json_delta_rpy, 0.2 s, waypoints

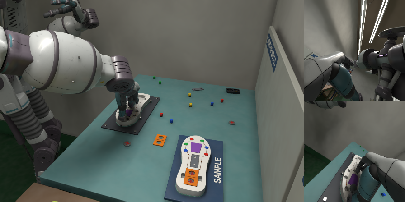R 455 -365 32, 2 10 -100, 45 89 9, 28, tips 25 24 133, 25 91 135, 8 55 84. L 163 39 345, -87 -49 1, -40 72 -57, 119, tips 21 13 152, 30 -130 154, 6 -130 154. Base. Camera 395 -1182 525, 16 86 -48, 99 -17 1

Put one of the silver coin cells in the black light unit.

{"right": {"position": {"x": 6.8, "y": -2.2, "z": 17.0}, "rotation": {"roll": 0.0, "pitch": 0.0, "yaw": -1.5}, "grip": 0.21, "thumb": {"thumb_x": 0.0, "thumb_y": 4.0, "thumb_z": 0.0}, "index": {"index_x": 0.0, "index_y": -4.0, "index_z": 0.0}, "middle": {"middle_x": 0.0, "middle_y": 0.0, "middle_z": 9.0}}, "left": {"position": {"x": 0.0, "y": 0.1, "z": 0.1}}, "base": {"forward": -0.1, "left": 0.0, "turn_left": 0.0}}
